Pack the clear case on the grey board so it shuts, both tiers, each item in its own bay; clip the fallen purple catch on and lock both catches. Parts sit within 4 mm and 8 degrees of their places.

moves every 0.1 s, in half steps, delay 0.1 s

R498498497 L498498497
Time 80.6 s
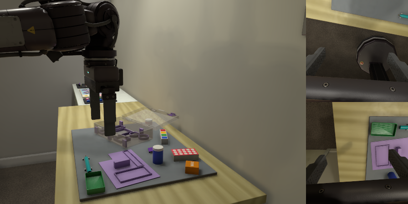C513 R470547376500600500458500591110e395504330 L410517474500600500542500409110e340421482

R502496499502498499500
R514490502500492493500
R532478511498480484500
R553464519500466476500
R568448528499454467500
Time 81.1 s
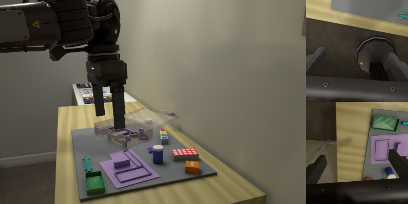C513 R477542379511599500445506583110e399502328 L409517474500600500542500409110e340421482

R579436535496440459500
R582428540490428455500
R579422539485420454500
R573424534478414455500
R564432521467410457500
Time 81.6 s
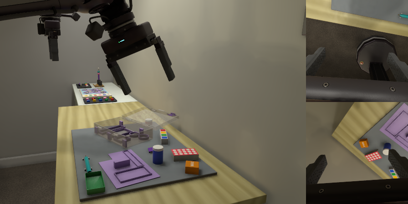C513 R500523390548587510414544526110e418492319 L410517474500600500542500409110e340421482

R554446501459408463500e575426450
R547464477453410472500e571418445
R541480447449416480500e560416440
R534492417447424491500e549416441
R527500390446434499500e537416442
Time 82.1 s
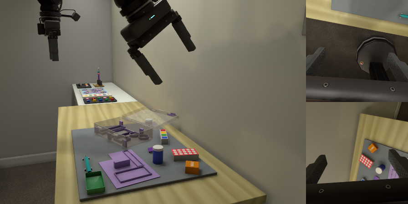C513 R513515381556581517443552436110e435471303 L410517474500600500542500409110e340421482

R520504368449444507500e526420443
R510506355456456514500e516428447
R501504352462464519500e508438453
R492500361468472520500e503448463
R485498378475480520500e500456468
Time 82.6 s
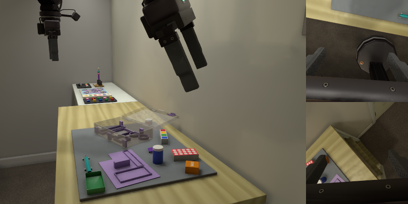C513 R516516343540592502474513404110e438452286 L410517473500600500542500409110e340421482

R482498398481486518500e498466477
R483496424488492514500e498474484
R487496453493496510500
R491496480
hold
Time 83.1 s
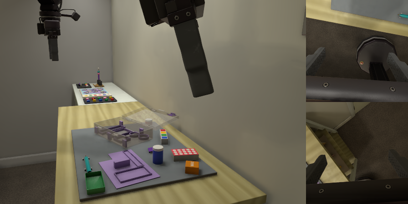C513 R512516324529596495481500402110e437446280 L410517473500600500542500409110e340421482

R497498500
hold
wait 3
R493498500
hold
hold
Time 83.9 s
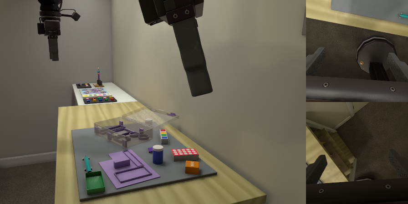C513 R512516324529596494481500402110e437446279 L410517473500600500542500409110e340421482

hold
B501502500
B505508500
B511516500
B517525500
B522533501
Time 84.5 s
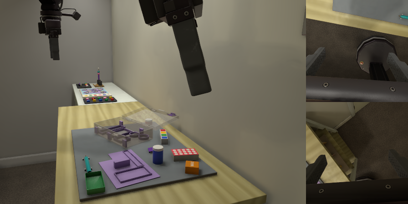C513 R513516328529596495481501402110e438446288 L410516478500600501542500409110e342421490

B526539501
B530545501
R496496498 B533549501
B535552501
B536554501
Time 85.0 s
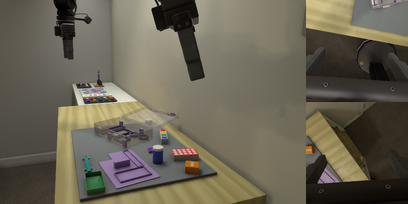C513 R518515360529596495481500402110e443446318 L415517508500600500543500410110e346421520

B536554501
B535554501
B534552501
B532548501
B529543501
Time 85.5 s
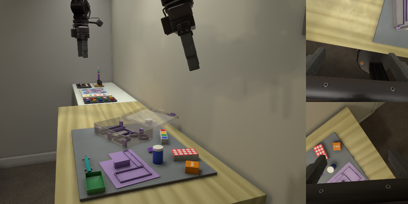C513 R523515396529596494481500402110e448446353 L419517544500600500543500410110e350421555

B525537501
B520530500
B515523500
B510515500
B505507500
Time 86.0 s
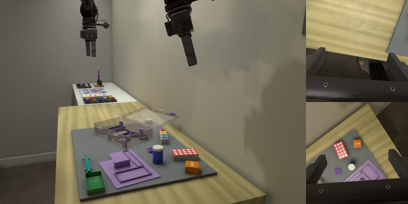C513 R526515417529596494481500402110e450446371 L422517566500600500543500410110e352421574

hold
hold
hold
hold
hold
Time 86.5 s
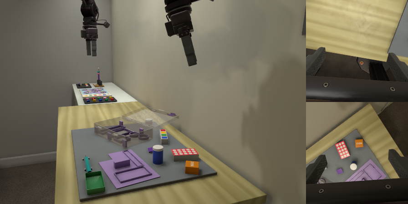C513 R526515417529596495481500402110e451446372 L422516565500600500543500410110e353421574

hold
hold
hold
hold
hold
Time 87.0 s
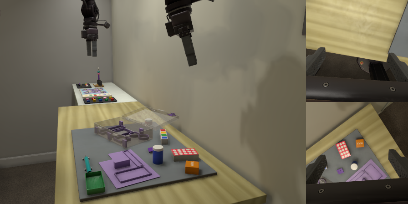C513 R526515418529596495482500402110e451446372 L422517566500600500543500410110e353421574

R497502500 L497502500
R498510501e504512509 L498512501e509512499
R497520502e504524509 L497522500e509524499
R497528500e503532508 L497530500e508532497
R496536498e503540508 L497536500e508540497
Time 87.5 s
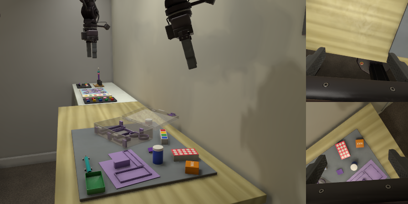C513 R526519418529596495482500402110e451450373 L422521566500600500543500410110e353426574

R496544498e503546508 L497544500e509546499
R497548500e504544509 L497548500e510546497
R497546500e504544509 L497546500e509544499
R497538500e503542508 L497540500e509542499
R497538500e503538508 L497538500e509540499
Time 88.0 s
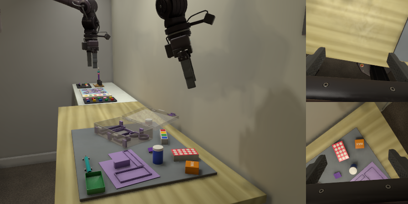C513 R526532418529596495482500402110e451463373 L422533566500600500543500410110e353438574

R497536500e504538509 L497536500e508538497
R497536500e503540508 L499536498e508540497
R497538500e503542508 L499538498e508542497
R497540500e503544508 L497542500e508544497
R497542500e503546508 L497542500e506544498
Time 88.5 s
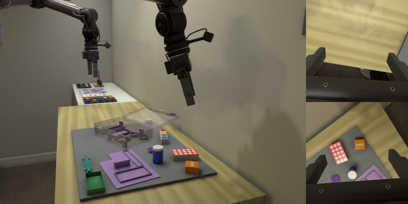C513 R526543418529596495482500402110e451474373 L422545566500600500543500410110e353449574

R497542500e503546508 L497542500e506544498
R497540500e503544508 L496542498e506544498
R497542500e503546508 L496544498e509546499
R497542500e503544508 L497542500e509544499
R497540500e503542508 L498540501e509542499
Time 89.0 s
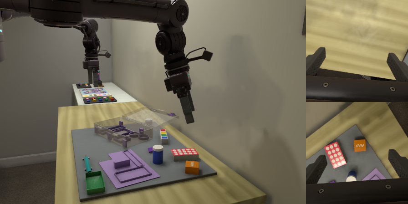C513 R526556418529596495482500402110e451486373 L422557566500600500543500410110e353462574

R497532500e503538508 L498534501e506538498
R497534500e503538508 L497534500e506538498
R496536498e503538508 L496536498e508540497
R497538500e503542508 L497540500e508542497
R497540500e503544508 L499540498e508544497
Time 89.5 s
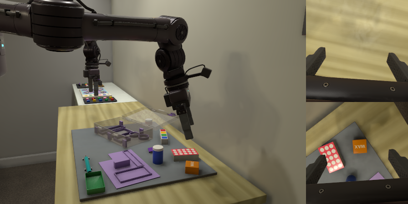C513 R526567418529596495481500402110e451497373 L422568566500600500543500410110e353473574

R497538500e503544508 L499538498e506544498
R497530500e503540508 L497530500e506540498
R497520500e503528508 L497520500e506528498
R497510500e503516508 L497512500
Re503504508 L497504500
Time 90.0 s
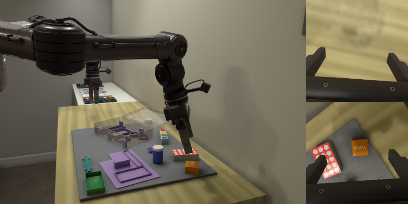C513 R526575418529596495482500402110e451506373 L422577566500600500543500410110e353481574

hold
R497500500
hold
hold
R498530494500502500460
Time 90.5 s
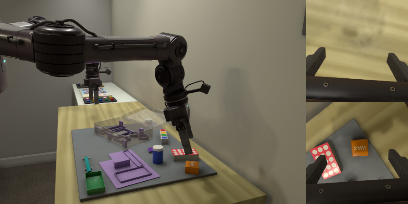C513 R526575418529596495482500402110e451506373 L422577566500600500543500410110e353481574

R502560489500504500460
R506564488500502500460
R510552493499500498460
R508536497499500498468
R503518500
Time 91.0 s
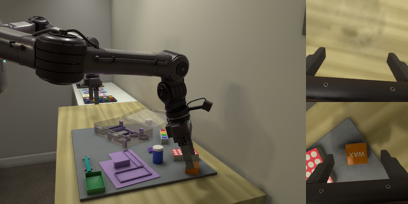C513 R528590416529596494480499402070e451511375 L422577566500600500543500410110e353481574

R500506500
hold
hold
R497498500500500500479
hold
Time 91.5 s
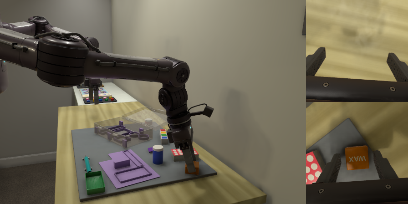C513 R529591416529595494480500402051e451511375 L422577566500600500543500410110e353481574

hold
hold
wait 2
R492464503500498500500
R484432512500494500500
R464430533501486502500
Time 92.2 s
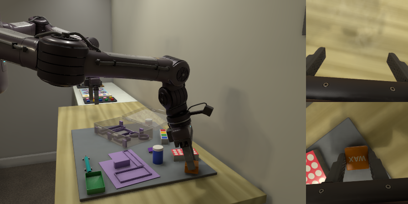C513 R528586417529596494481500402039e451509373 L422577566500600500543500410110e353481574

R443446555500476503500e502472496
R432464567500470503500e506464501
R426484572501466504500e506464505
R423494574501464504500e507466510
R423494574501464502500e509462516
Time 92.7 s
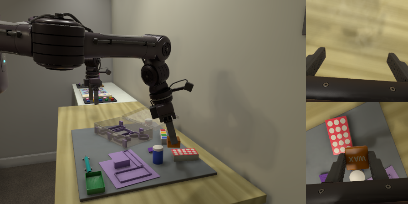C513 R511576433527596502507499400039e451500372 L422577566500600500543500410110e353481574

R422496573501464502500e507478517
R422494573501466502500e510484525
R423496574500466500500e510480532
R423496574500464500500
R423496574502464499500
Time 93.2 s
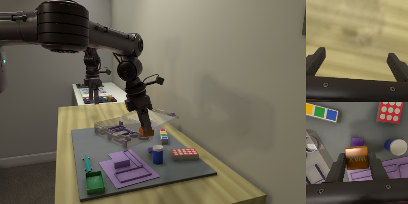C513 R490575454525596510540499409039e453494378 L422577566500600500543500410110e353482574

R424496573503466498500
R430500567503468498500
R438504558502472499500
R456508541502480499500
R475512523502488499500
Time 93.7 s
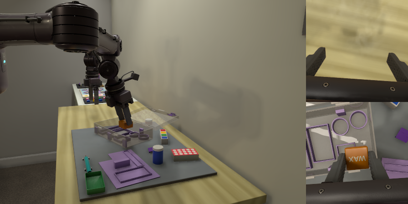C513 R471575473522596519566500425039e456496388 L422577566500600500543500410110e353481574

R489508508
hold
hold
hold
hold
hold
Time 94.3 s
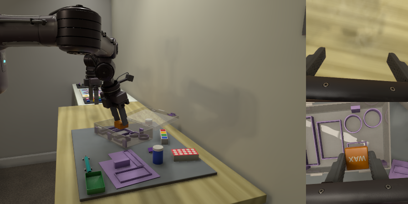C513 R469577475522596520568500427039e456496388 L422577566500600500543500410110e353481574

R500498497
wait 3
R499528498504500495500e500512497
R499556498507500493500e498522494
R499556498507500493500
R500542497507500493500
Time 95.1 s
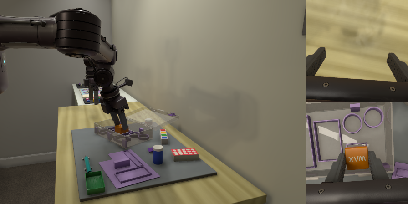C513 R469584475525594523568500427039e456500387 L422577566500600500543500410110e353482574

R499530498
R499518498
R499508498
R499504498
hold
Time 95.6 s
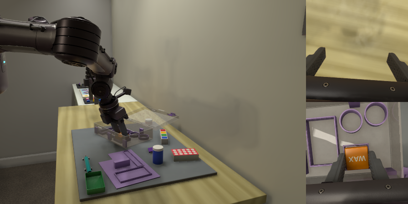C513 R470590475528593525568500427039e456502386 L422577566500600500543500410110e353482574

hold
R499500498
hold
hold
hold
R499498498
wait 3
R499498498500500500504
hold
hold
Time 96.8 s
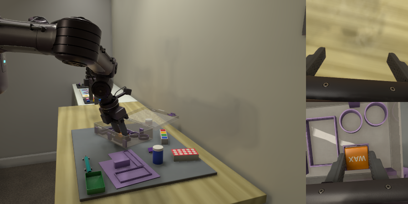C513 R470590475527593525568500427042e456502386 L422577566500600500543500410110e353482574

hold
R499492498
R498464497
R504440492500502500525
R530442476499510506500
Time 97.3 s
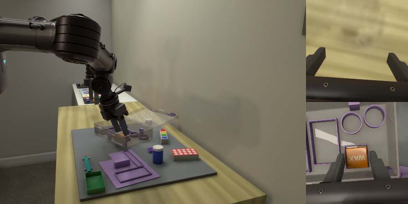C513 R470583474527593525568500427057e455499385 L422577566500600500543500410110e353482574

R557454460497520510500
R576474449497524510500
R583492441495526511500
R583498441495528511500
R582498442497528510500
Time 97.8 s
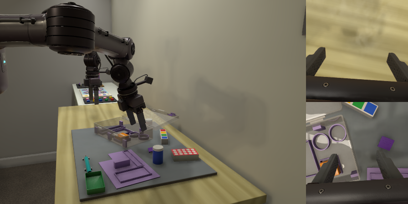C513 R491577461523596516549503413068e454496380 L422577566500600500543500410110e353482574

R582498442497528510500
R582498439494528509500e506494523
R583500441493528507500e509492533
R580502443495526506500e509496537
R572506449495524506500
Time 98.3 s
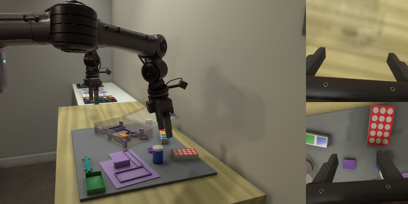C513 R514577445517598506524502403068e455495385 L422577566500600500543500410110e353481574

R560510457495522503500
R536516472497514502500
R517514483497506500500
R507506493499502498500
R500500497
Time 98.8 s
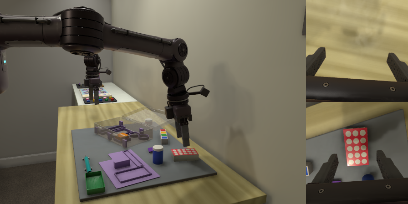C513 R524581438515599502513500401068e457496392 L422577566500600500543500410110e353481574

hold
hold
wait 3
R494498499
hold
R497498500
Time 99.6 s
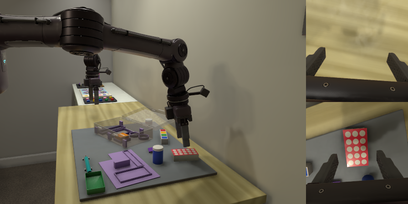C513 R524581438515599502513500401068e457496392 L422577566500600500543500410110e353481574

hold
hold
R499512498
R503534500500502500500
R503544500
R503540500
